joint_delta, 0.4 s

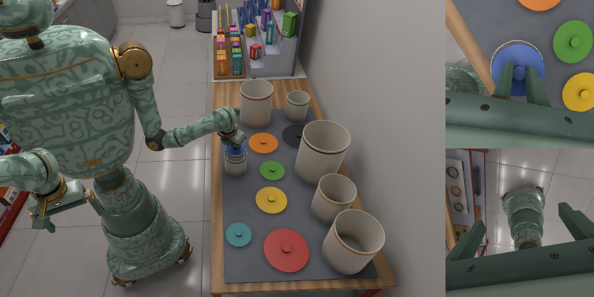R joints 104 19 -104 101 -108 94 -128, 409 -40 348, 0 0 -100, 0 -100 0, 110. L joints 10 -6 59 119 22 -135 97, 181 535 160, -17 30 -94, 88 47 -1, 20. Torso joints 489. Base. Camera 904 196 982, -64 25 -72, 40 92 -4

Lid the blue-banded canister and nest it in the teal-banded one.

R501500500501500500500500 L441504471436485609511480 B500500500
